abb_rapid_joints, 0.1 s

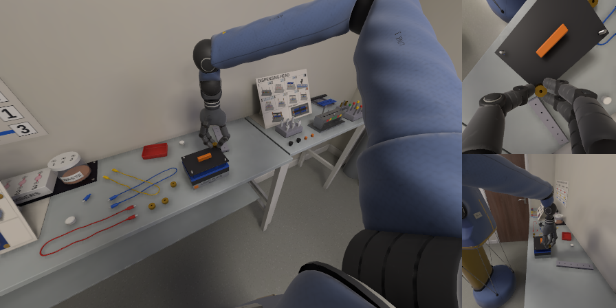R joints 121 37 -121 112 -71 18 113, 719 -211 119, 0 0 -100, 67 75 0, 13, tips 0 -19 177, 15 17 177, -15 18 178. Torso joints 618. Base. Camera 133 -39 591, 69 -29 -66, -39 -92 0
MoveAbsJ [121.1,37.4,-121.1,111.8,-70.8,18.3,112.6], vmax, fine, tool0;
g_MoveTo 13.5;
Set_thumb [0.0,-18.5,176.6];
Set_index [15.2,16.8,177.4];
Set_middle [-15.2,18.2,177.9];
Set_torso [617.9];
Set_base [0.0,0.0,0.0];

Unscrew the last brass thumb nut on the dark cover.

MoveAbsJ [122.3,36.4,-123.0,111.6,-69.6,19.0,90.3], vmax, fine, tool0;
g_MoveTo 0.0;
Set_thumb [0.0,-8.2,173.0];
Set_index [15.2,11.9,175.6];
Set_middle [-15.2,10.8,175.9];
